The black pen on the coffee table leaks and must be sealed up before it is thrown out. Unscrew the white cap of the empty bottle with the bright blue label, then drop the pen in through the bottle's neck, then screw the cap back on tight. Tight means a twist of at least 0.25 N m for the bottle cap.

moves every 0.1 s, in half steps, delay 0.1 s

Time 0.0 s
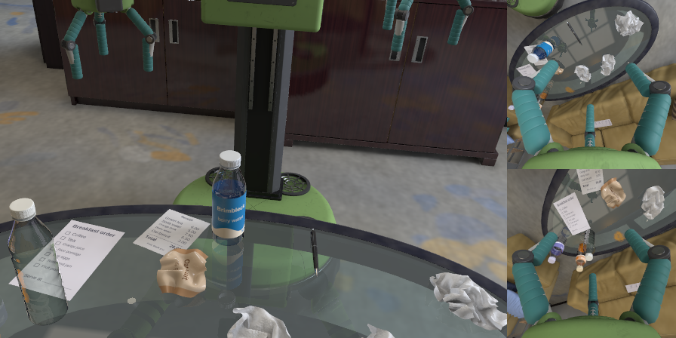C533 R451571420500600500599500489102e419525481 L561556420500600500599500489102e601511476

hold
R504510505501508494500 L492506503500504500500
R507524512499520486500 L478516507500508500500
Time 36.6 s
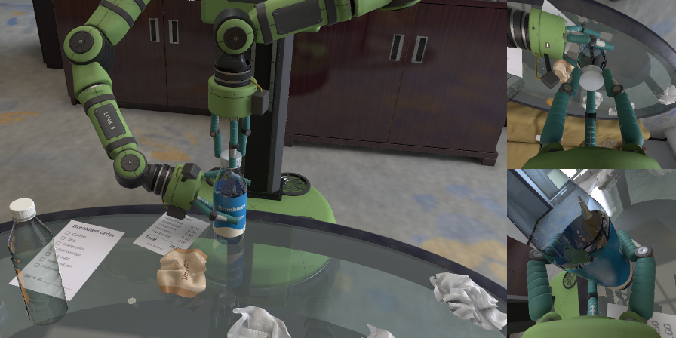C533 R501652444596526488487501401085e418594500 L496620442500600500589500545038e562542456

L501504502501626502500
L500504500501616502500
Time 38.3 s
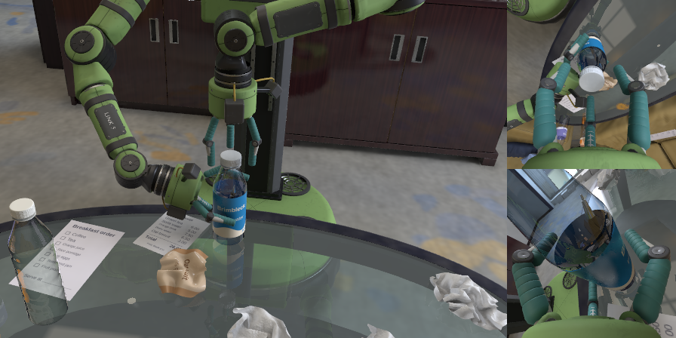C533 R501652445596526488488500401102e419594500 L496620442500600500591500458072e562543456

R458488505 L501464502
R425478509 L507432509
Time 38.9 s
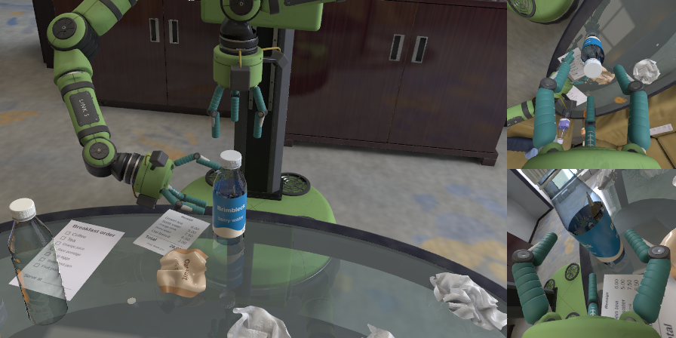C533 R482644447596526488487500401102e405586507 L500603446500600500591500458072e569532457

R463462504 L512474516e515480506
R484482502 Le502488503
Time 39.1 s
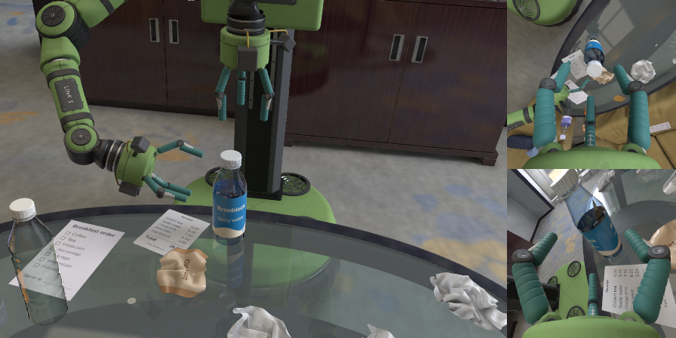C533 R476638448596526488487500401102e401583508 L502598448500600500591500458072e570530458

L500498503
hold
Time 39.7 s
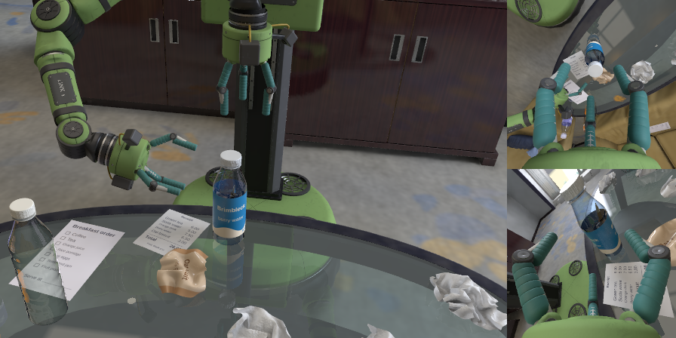C533 R475637448596526488488500401102e401582509 L502598449500600500591500458072e570529458

hold
hold
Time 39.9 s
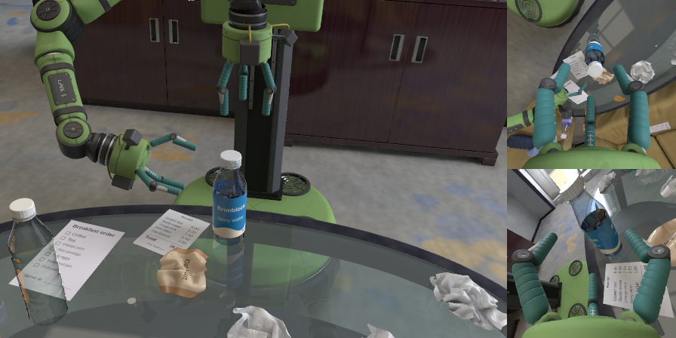C533 R475637448596526488488500401102e401582509 L502598449500600500591500458072e570529458

hold
hold
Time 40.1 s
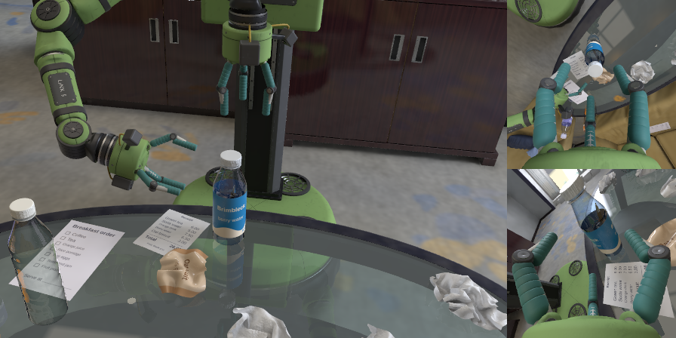C533 R475637448596526488488500401102e401582509 L502598449500600500591500458072e570529458

done
